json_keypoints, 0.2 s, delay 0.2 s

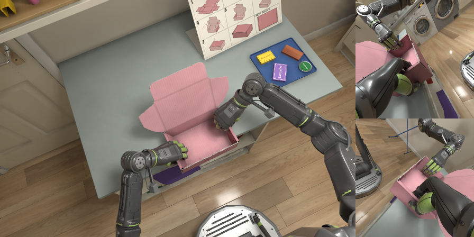R 491 -118 911, 1 1 -100, -23 97 1, 2, tips 17 33 124, 21 51 126, 3 49 123, -12 46 121, -27 49 109. L 463 107 878, 1 -14 -99, -3 99 -14, 22, tips 16 -37 122, 21 -74 125, 4 -74 126, -13 -74 122, -27 -81 109. Base. Camera 215 116 1867, 38 -8 -92, -40 -91 -9
{"right": {"points": [489.7, -119.6, 1031.0, 493.6, -129.0, 910.9, 488.4, -107.1, 911.1], "thumb": [16.8, 32.5, 123.6], "index": [20.9, 51.4, 126.0], "middle": [3.2, 48.6, 122.7], "ring": [-12.4, 45.6, 120.5], "little": [-27.4, 49.1, 109.5]}, "left": {"points": [462.6, 123.6, 996.8, 462.6, 128.1, 875.1, 463.9, 86.5, 880.8], "thumb": [15.9, -36.8, 121.9], "index": [21.1, -73.6, 125.4], "middle": [3.8, -74.1, 125.9], "ring": [-12.6, -74.2, 121.6], "little": [-27.0, -80.8, 109.1]}, "base": [0.0, 0.0, 0.000]}

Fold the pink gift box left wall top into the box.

{"right": {"points": [489.7, -121.2, 1017.0, 492.4, -130.3, 896.9, 487.7, -110.9, 897.0], "thumb": [21.4, 73.3, 101.8], "index": [18.3, 24.1, 111.9], "middle": [4.6, 41.5, 118.9], "ring": [-11.3, 42.3, 119.0], "little": [-27.6, 48.4, 109.5]}, "left": {"points": [463.8, 106.7, 996.3, 463.9, 120.1, 876.3, 464.9, 92.9, 876.4], "thumb": [16.9, -49.6, 117.0], "index": [21.1, -60.6, 122.4], "middle": [3.8, -64.0, 122.9], "ring": [-12.6, -70.0, 120.7], "little": [-27.9, -78.2, 109.0]}}
